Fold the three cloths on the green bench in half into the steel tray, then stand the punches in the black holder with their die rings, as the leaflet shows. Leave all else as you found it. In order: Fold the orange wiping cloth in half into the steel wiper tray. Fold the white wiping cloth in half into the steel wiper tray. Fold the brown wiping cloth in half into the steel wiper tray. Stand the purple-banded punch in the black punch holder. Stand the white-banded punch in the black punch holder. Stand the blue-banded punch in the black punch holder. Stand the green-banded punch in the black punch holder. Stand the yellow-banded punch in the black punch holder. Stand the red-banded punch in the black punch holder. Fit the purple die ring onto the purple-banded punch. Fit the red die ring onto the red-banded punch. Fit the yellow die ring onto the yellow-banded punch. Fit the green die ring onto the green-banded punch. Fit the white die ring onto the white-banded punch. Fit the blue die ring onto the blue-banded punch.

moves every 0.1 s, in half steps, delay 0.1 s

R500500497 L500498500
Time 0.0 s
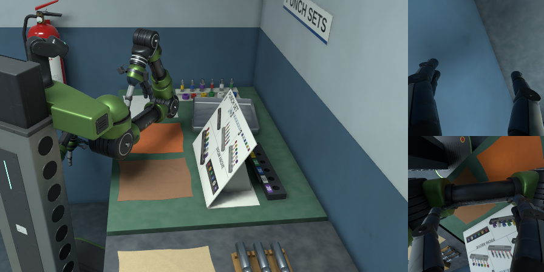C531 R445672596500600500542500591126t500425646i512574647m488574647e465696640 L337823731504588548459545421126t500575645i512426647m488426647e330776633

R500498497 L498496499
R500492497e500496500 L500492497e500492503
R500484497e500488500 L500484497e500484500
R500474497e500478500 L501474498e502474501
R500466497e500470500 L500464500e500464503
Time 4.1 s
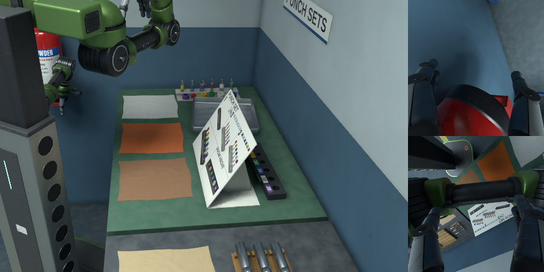C531 R445592596500600500542500591126t500425646i512574647m488574647e465616640 L337743731504588548459545421126t500575645i512426647m488426647e330698634

R500454497e500458500 L498452499e500444503
R500462497e500466500 L498460499e500450500
R500472497e500476500 L500470497e500462500
R500480497 L500480497e502476501
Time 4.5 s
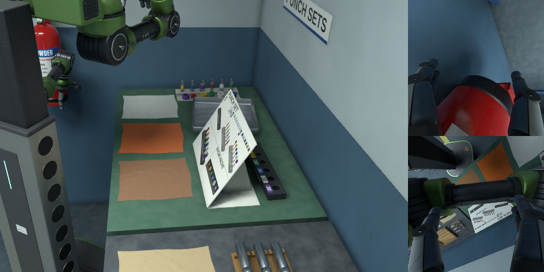C531 R445584596500600500542500591126t500425646i512574647m488574647e465608640 L337736732504588548459545421126t500575645i512426647m488426647e330689633

hold
hold
hold
hold
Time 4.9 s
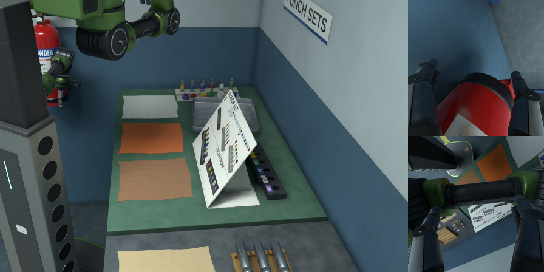C531 R445582596500600500542500591126t500425646i512574647m488574647e465606640 L337734731504588548459545421126t500575645i512426647m488426647e330686633

L501496498
L505496496500504500500
L515492496501512498500
L527488493502522497500
L543484489502532497500
L559478483504544495500
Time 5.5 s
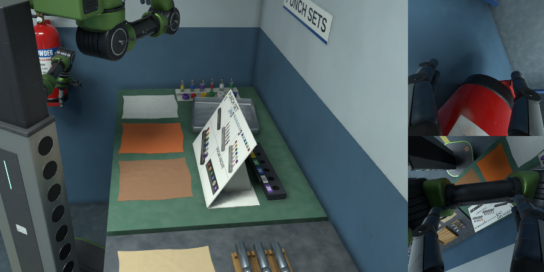C531 R445582596500600500542500591126t500425646i512574647m488574647e465606640 L339733731507588548455546423126t500575645i512426647m488426647e331686633

L571474477505556496500
L582468468505568496500
L590464457507578497500
L594460445507588497500
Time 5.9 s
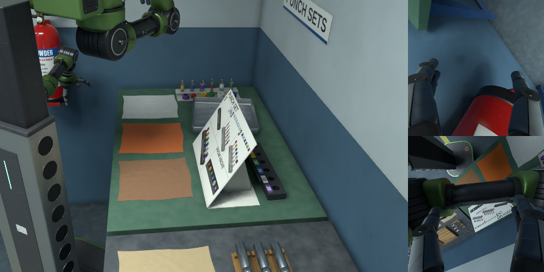C531 R445582596500600500542500591126t500425646i512574647m488574647e465606640 L350729728522586546436548440126t500575645i512426647m488426647e332687629

L595456433507596500500
L592454421508602503500
L587450410510608507500
L576450402512610511500
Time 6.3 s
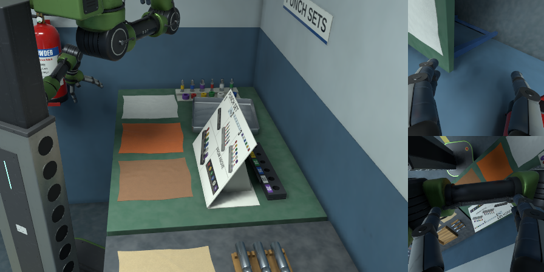C531 R445582596500600500542500591126t500425646i512574647m488574647e465606640 L366723718542585532415550481126t500575645i512426647m488426647e333689624

L563450395513614517500
L548452392513614519500
L534452394515612523500
L521454399517610524500
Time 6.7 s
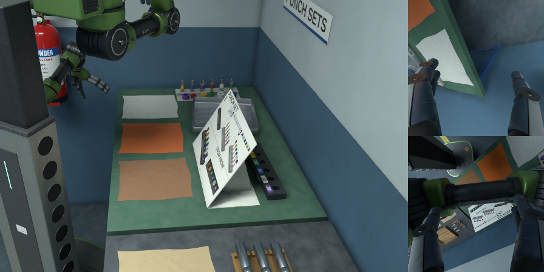C531 R445582596500600500542500591126t500425646i512574647m488574647e465606640 L377715701548587508417542538126t500575645i512426647m488426647e333691616

L509456405517606527500
R498500496 L498456414519600528500
L489458426521594530500
L484458437521586530500
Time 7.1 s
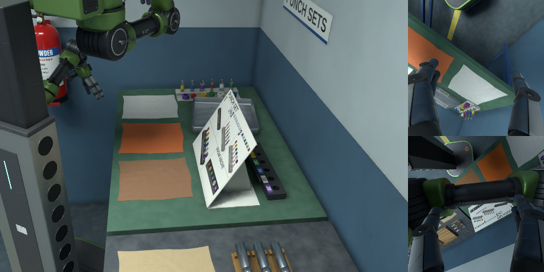C531 R445582596500600500542500591126t500425646i512574647m488574647e465606640 L380708685534594492450525583126t500575645i512426647m488426647e331692609

L480460449521578530500
L479462458520568527500
L479466468517560524500
L481470474515550521500
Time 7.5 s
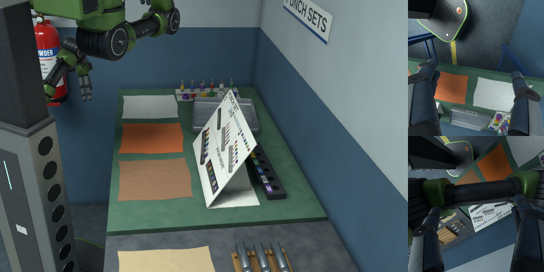C531 R445582595500600500542500591126t500425646i512574647m488574647e465606640 L377701676514599493489509599126t500575645i512426647m488426647e329692604

L484476481513538517500
L488480486511528513500
L491488491507518507500
hold
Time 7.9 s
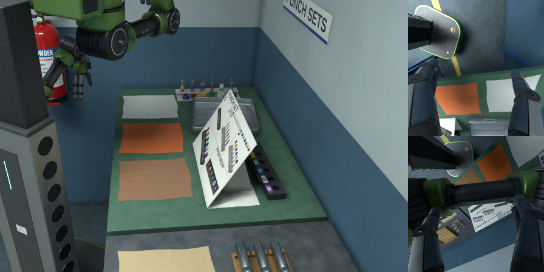C531 R445582595500600500542500591126t500425646i512574647m488574647e465606640 L374697673502600498513501599126t500575645i512426647m488426647e327692602

L498498496
L500498497
hold
hold
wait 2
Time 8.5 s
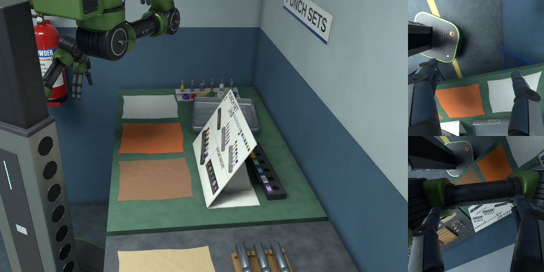C531 R445582595500600500542500591126t500425646i512574647m488574647e465606640 L373696673500600500517500599126t500575645i512426647m488426647e327692601

hold
L498498496
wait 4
B501501497
B502505491
B504510481
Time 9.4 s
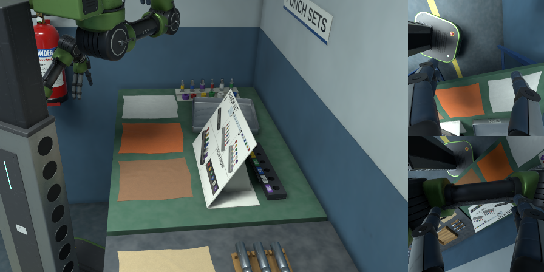C531 R445582595500600500542500591126t500425646i512574647m488574647e465606640 L374696673500600500518500598126t500575645i512426647m488426647e327692601

B506515471
B509520463
B511525455
B513528446
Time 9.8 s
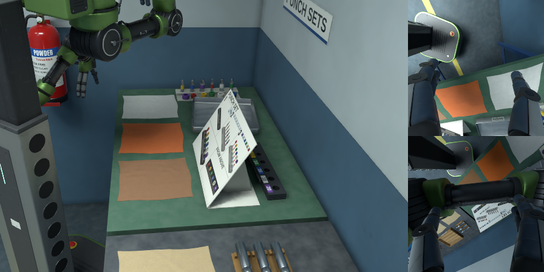C531 R443582593500600500551500586126t500425646i512574647m488574647e467606637 L379696677500600500527500596126t500575645i512426647m488426647e326692609

B515531439
B516535434
B517537429
B519539424
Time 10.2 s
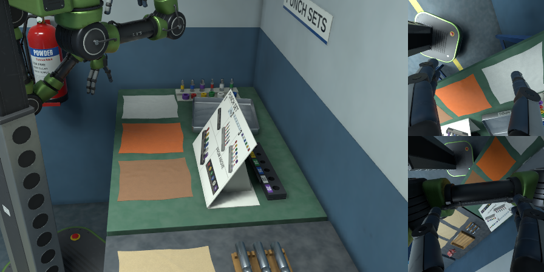C531 R438582591500600500566500575126t500425646i512574647m488574647e470606629 L392696686500600500545500590126t500575645i512426647m488426647e326692628

B520541421
B520542420
B520541420
B520541420
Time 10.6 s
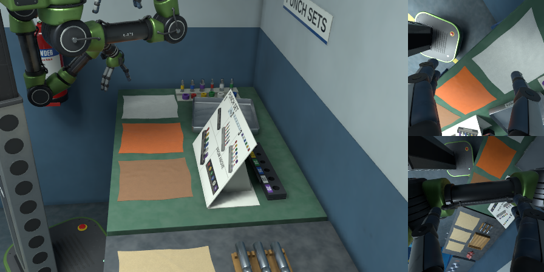C531 R432582590500600500582500557126t500425646i512574647m488574647e472606619 L409696692500600500565500576126t500575645i512426647m488426647e332692652

B520540421
B519539425
B518537429
B516534434
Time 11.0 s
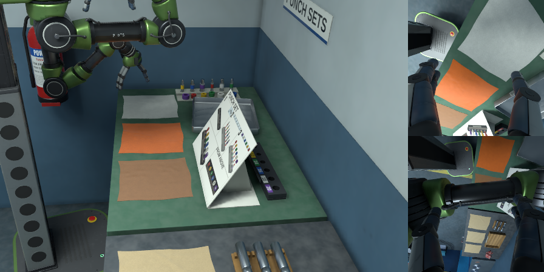C531 R426582590500600500593500536126t500425646i512574647m488574647e471606608 L427696695500600500581500559126t500575645i512426647m488426647e343692673

B514531440
B512527447
B511524455
B509519463
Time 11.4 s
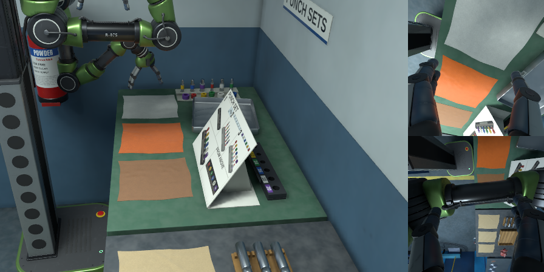C531 R421582590500600500598500520126t500425646i512574647m488574647e469606600 L441696693500600499590500544126t500575645i512426647m488426647e355692688

B506515472
B504510482
B502505491
hold
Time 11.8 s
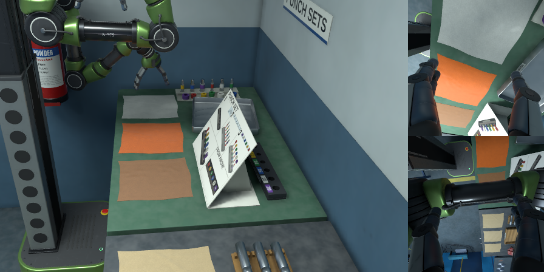C531 R419582591500600500599500512126t500425646i512574647m488574647e468606597 L447696692500600499593500537126t500575645i512426647m488426647e361692694

hold
hold
hold
hold
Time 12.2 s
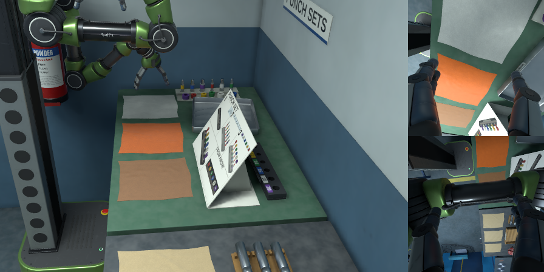C531 R419582590500600500599500512126t500425646i512574647m488574647e468606597 L447696692500600500593500537126t500575645i512426647m488426647e362692694

hold
hold
hold
hold
hold
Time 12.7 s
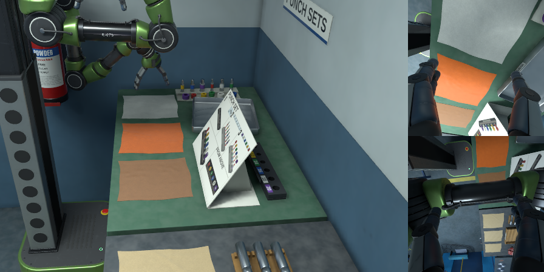C531 R419582590500600500599500512126t500425646i512574647m488574647e468606597 L447696692500600500593500537126t500575645i512426647m488426647e362692694

R496500502502496504500
R495498504501492508500
R493498509504486514500
R490498513505480522500
R487496516508474529500
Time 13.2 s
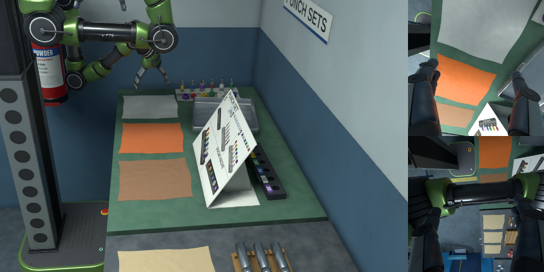C531 R419582591496600501599504516126t500425646i512574647m488574647e467607597 L447696692500600500593500537126t500575645i512426647m488426647e362692694

R486494519508468536500
R485492521511464543500
R483488522513460551500
R480486526518460558500
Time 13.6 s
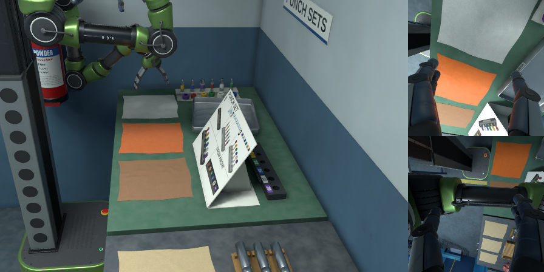C531 R417581594477597503592520532126t500425646i512574647m488574647e466613602 L447696692500600500593500537126t500575645i512426647m488426647e362692694

R477484523520462563500
R474484520523466564500
R467486514526474567500
R463484511529480568500
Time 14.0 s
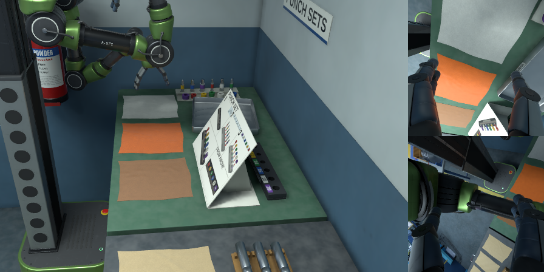C531 R413579598446584504572544554126t500425646i512574647m488574647e462625607 L447696692500600500593500537126t500575645i512426647m488426647e362692694

R463480511531486574500
R468474511534492577500
R475466513535496583500
R486458512536502587500
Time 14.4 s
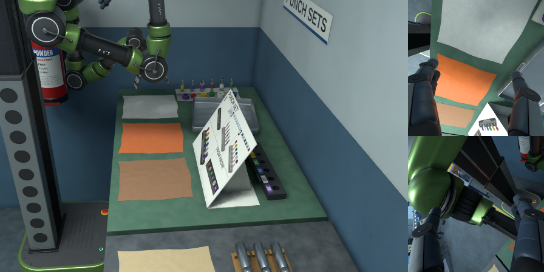C531 R407575600417555509545557568126t500425646i512574647m488574647e456640606 L447696692500600500593500537126t500575645i512426647m488426647e362692694

R498452516538508590500
R514448518537516593500
R530448520538522597500
R550450520535530600500
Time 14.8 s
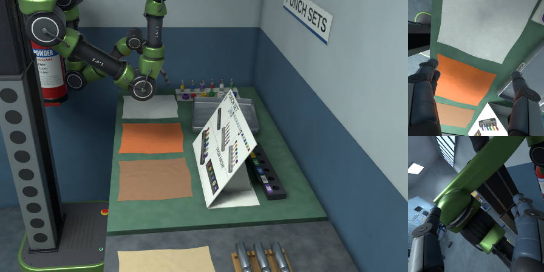C531 R405566603402505519518557580126t500425646i512574647m488574647e445657602 L447696692500600500593500537126t500575645i512426647m488426647e362692694

R568456523532536602500
R589468526528544603500
R605484528522550604500
R620504528515558602500
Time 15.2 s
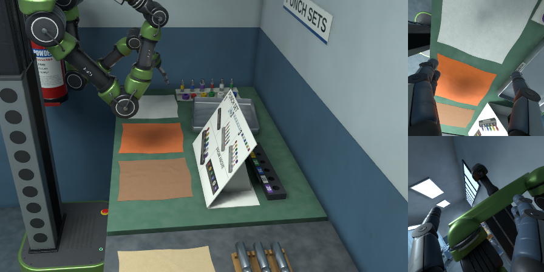C531 R416557607420449531504547588126t500425646i512574647m488574647e429674597 L447696692500600500593500537126t500575645i512426647m488426647e362692694

R633526527506562604500
R639552527499568602500
R640580524490570600500
R637608521480572597500
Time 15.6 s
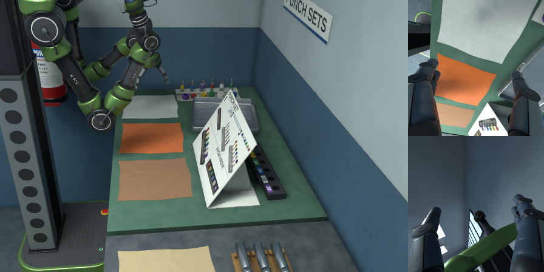C531 R438559612474414545507545589126t500425646i512574647m488574647e407686592 L447696692500600500593500537126t500575645i512426647m488426647e362692694

R627634514470572595500
R612660509461572592500
R595682504451568590500
R580700510440558590500
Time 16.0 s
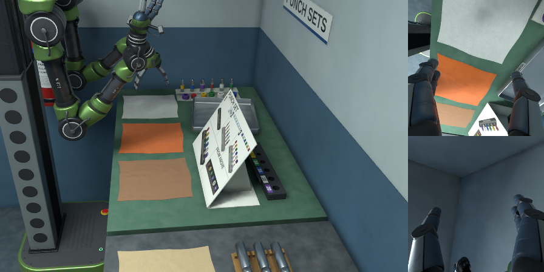C531 R462579615540425553513562577126t500425646i512574647m488574647e381692586 L447696692500600500593500537126t500575645i512426647m488426647e362692694

R570702527434540586500
R564692549434518582500
R555678564439502577500
R544668568444494573500
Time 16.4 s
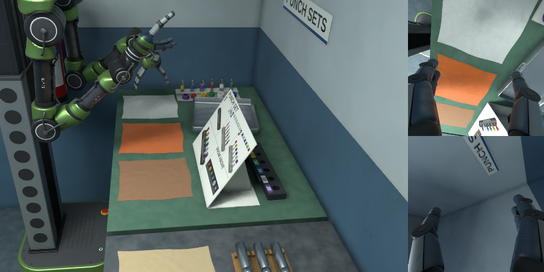C531 R475612619579474555493586550126t500425646i512574647m488574647e361691582 L447696692500600500593500537126t500575645i512426647m488426647e362692694

R530664561448492572500
R514660550449494569500
R500656537450496566500
R486648523452496566500
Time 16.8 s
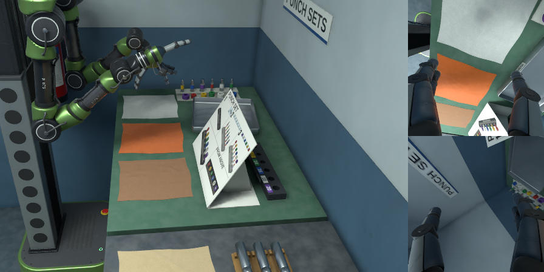C531 R482641629578524558456587522126t500425646i512574647m488574647e362691581 L447696692500600500593500537126t500575645i512426647m488426647e362692694

R477640512455498562500
R466630501456500562500
R458620494459500558500
R451608486460502556500
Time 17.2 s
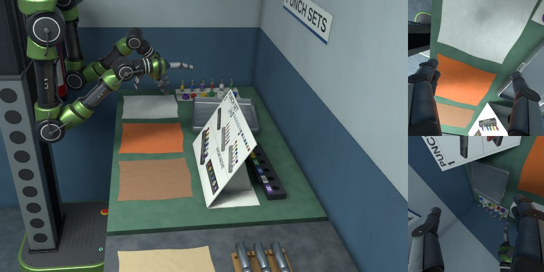C531 R479665632562563547428570501126t500425646i512574647m488574647e365692581 L447696692500600500593500537126t500575645i512426647m488426647e362692694

R447596481463502552500
R444584476464504550500
R444570476467504546500
R445558477469506541500
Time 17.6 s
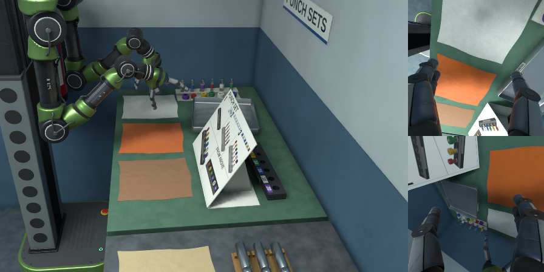C531 R471683629540587531411544490126t500425646i512574647m488574647e368692582 L447696692500600500593500537126t500575645i512426647m488426647e362692694

R448548478472506538500
R449540482475506534500
R454530482478506531500
R457522485481506527500
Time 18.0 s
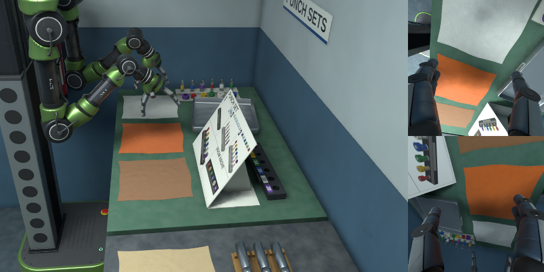C531 R462692625520597515403522487126t500425646i512574647m488574647e371692583 L447696692500600500593500537126t500575645i512426647m488426647e362692694

R462518488484506524500
R467514488485504521500
R470510491488504518500
R477506492490504513500
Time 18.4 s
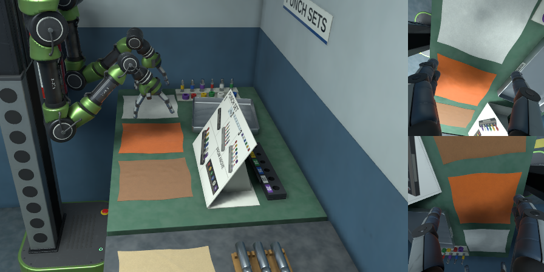C531 R455695622507600505401507489126t500425646i512574647m488574647e373692584 L447696692500600500593500537126t500575645i512426647m488426647e362692694

R482504494493502509500
hold
hold
hold
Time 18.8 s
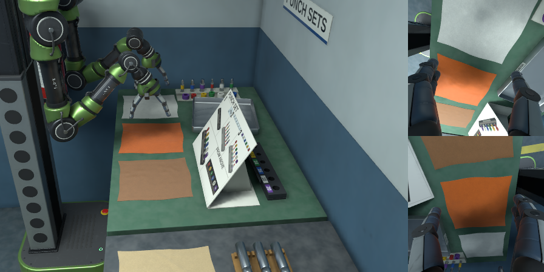C531 R452696621500600500400500490126t500425646i512574647m488574647e374692585 L447696692500600500593500537126t500575645i512426647m488426647e362692694

hold
hold
hold
R496498500
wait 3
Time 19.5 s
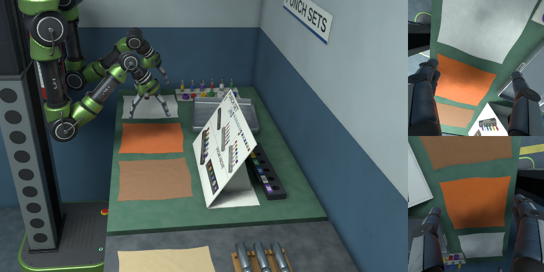C531 R452696621500600500401500490126t500425646i512574647m488574647e374692585 L447696692500600500593500537126t500575645i512426647m488426647e362692694

hold
E510505
E536517
E568532
E592544
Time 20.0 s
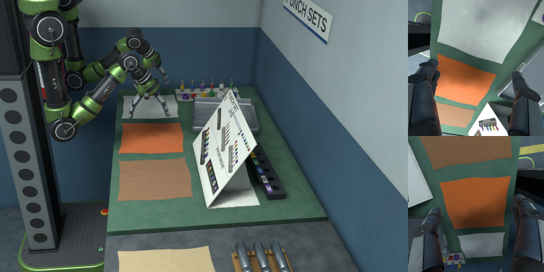C531 R452696621500600500401500490126t500425646i512574647m488574647e374692585 L447696692500600500593500537126t500575645i512426647m488426647e362692694

E598546
E581538
hold
hold
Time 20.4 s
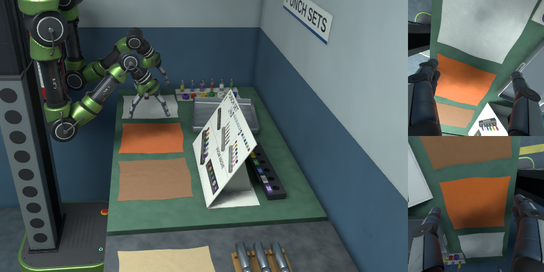C531 R452696621500600500401500490126t500425646i512574647m488574647e374692585 L447696692500600500593500537126t500575645i512426647m488426647e362692694

hold
hold
hold
hold
hold
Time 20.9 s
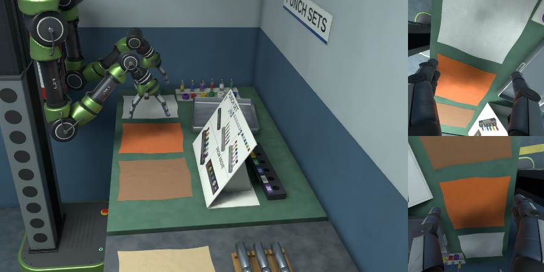C531 R452696621500600500401500490126t500425646i512574647m488574647e374692585 L447696692500600500593500537126t500575645i512426647m488426647e362692694

R498500500t500506500i500494500m500494500 L499502492t500494500i500506500m500506500
R498504500t500512500i500488500m500488500 L498504482500502500500t500488500i500512500m500512500
R498508500t500511500i500489500m500489500 L497508473500504500500t500488500i500512500m500512500
R498510500t500511499i500490499m500490499 L498510470500504500500t500489500i500511500m500511500
R498512500t500511500i500489500m500489500 L498512466500504500500t500489500i500511500m500511500
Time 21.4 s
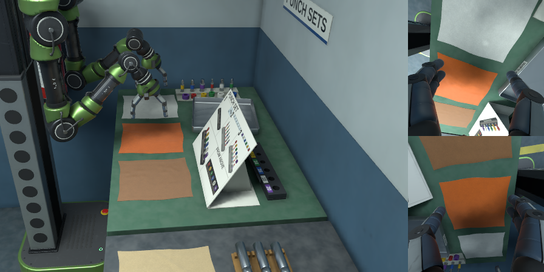C531 R452697621500600500401500490110t500436646i512563647m488563647e374692584 L447697690500600500593500536110t500564646i512437647m488437647e362692694

R498512502t500511500i500489500m500489500 L498512464500506500500t500489500i500511500m500511500
R498514502500498500500t500512500i500488500m500488500 L499514460500506500500t500489500i500511500m500511500
R498518502t500511500i500489500m500489500 L499516460500506500500t500489500i500511500m500511500
R496520500t500511500i500489500m500489500 L499520460500506500500t500489500i500511500m500511500
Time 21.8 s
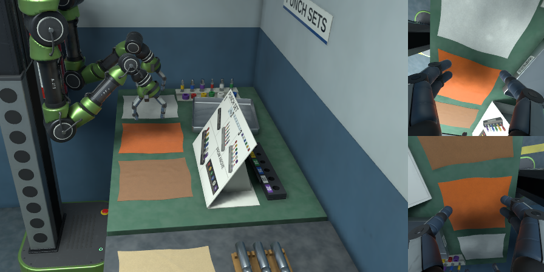C531 R452699621500600500401500490084t500449646i512550647m488550647e373692584 L447699684500600500594500534084t500551646i512450647m488450647e361692694

R496522500500498500500t500512500i500488500m500488500 L497522459500506500500t500489500i500511500m500511500
R498524500t500512500i500488500m500488500 L496524461500508500500t500489500i500512500m500512500
R498526500t500503500i500498500m500498500 L496526463t500498500i500502500m500502500
R498528500t500511498i500491499m500491499 L498528466500508498500t500489498i500508499m500508499
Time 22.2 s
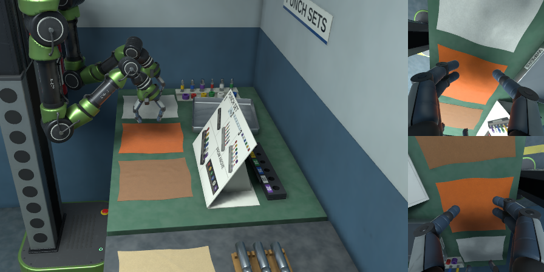C531 R452703621500600500401500489055t500463646i512536647m488536647e371692582 L447703678499600500595500530057t500538646i512463647m488463647e360692695

R498530500500498500500t500502500i500498500m500498500 L498530470498508498500t500498499i500502499m500502499
R498530502t500510498i500492499m500492499 L497530471498508500500t500489498i500509499m500509499
R498530502t500499500i500499500m500499500 L497532475500506500500t500500501i500502500m500502500
R498532502 L498532482500506500500t500494499i500505499m500505499
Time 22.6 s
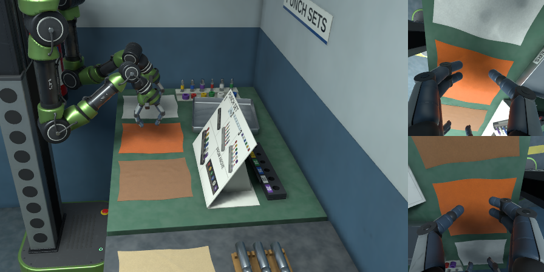C531 R452708621500600500401500488043t500470645i512530646m488530646e368692581 L447708672500600500597500526045t500531645i512469646m488469646e359692695

R498534500t500496501 L498534486500506500500t500503501i500498501m500498501
R498536500 L499536488
R498538500 L497538488500504500500i500498501m500498501
R498538500i500501500m500501500 L497540490500504498500
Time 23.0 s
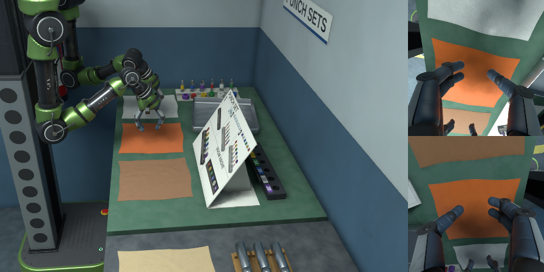C531 R452713621499600500401499488044t500469645i512530646m488530646e366692580 L447713670500600500597500523042t500530645i512470647m488470647e357692696

R498540500 L497540492
R496540500 L497540494498504500500
R498540500 L499538494
R498538500 L498538496500504500500
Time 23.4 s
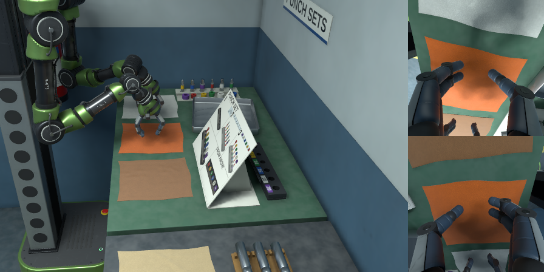C531 R452720621500600500401499488045t500468645i512530646m488530646e364691578 L447720668500600500598500521044t500531646i512470647m488470647e355692697

R498538500 L498538496
R498536500 L496538496
R496534500 L496534498
R498532500 L498530498500502500500
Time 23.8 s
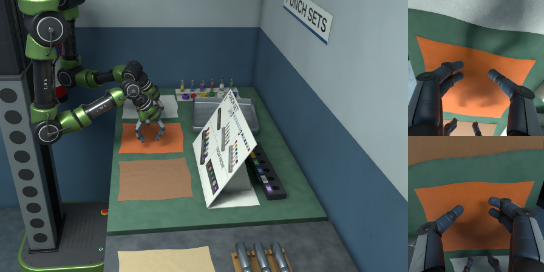C531 R452726621500600500401500488045t500468645i512530646m488530646e362691577 L447726667500600500598500519044t500531646i512470647m488470647e353692698

R498526500 L498526500
R498518500 L498518500
hold
hold
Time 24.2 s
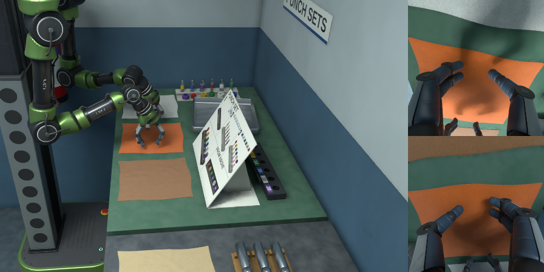C531 R452731621499600500401499488045t500468645i512530646m488530646e361691577 L447731667500600500598500519044t500531646i512470647m488470647e353692698

R498500500
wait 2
R498502500 L498504500
R498508500 L498510500
R498514500 L498516500
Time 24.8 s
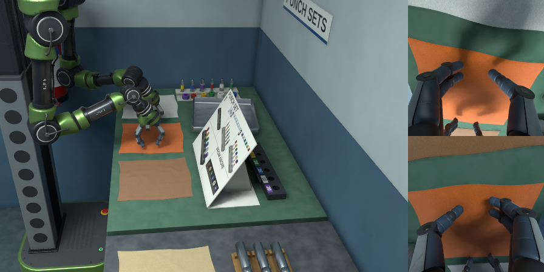C531 R452731621500600500401500488045t500468645i512530646m488530646e361691577 L447732667500600500598500519044t500531646i512470647m488470647e352692698

R498516500 L498520500
R498514500 L498518500
R498510500 L498514500
R498508500 L498510500
